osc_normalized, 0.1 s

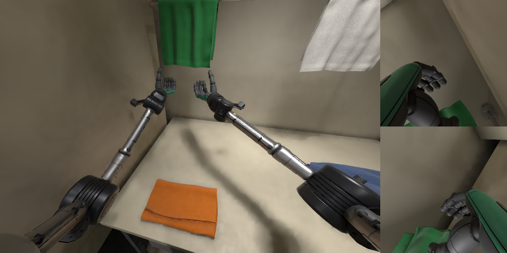R 749 40 1226, 66 23 71, 60 41 -69, 60, tips 15 9 125, 21 84 126, 4 85 125, -13 85 122, -27 87 109. L 762 249 1232, 69 10 72, -73 11 68, 61, tips 15 -9 124, 21 -85 125, 4 -85 125, -13 -85 122, -27 -87 110. Base. Head 9 29. Camera 129 22 1363, 83 13 -55, 15 -99 -1

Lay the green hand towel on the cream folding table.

[-0.002, -0.004, 0.001, 0.000, 0.000, 0.000, -0.26, 0.000, 0.000, 0.000, 0.000, 0.000, 0.000, 0.000, 0.000, 0.000, 0.000, 0.000, 0.000, 0.000, 0.000, 0.000, -0.001, -0.002, 0.001, 0.000, 0.000, 0.000, -0.27, 0.000, 0.000, 0.000, 0.000, 0.000, 0.000, 0.000, 0.000, 0.000, 0.000, 0.000, 0.000, 0.000, 0.000, 0.000, -0.001, -0.003, 0.000, 0.000, 0.000]
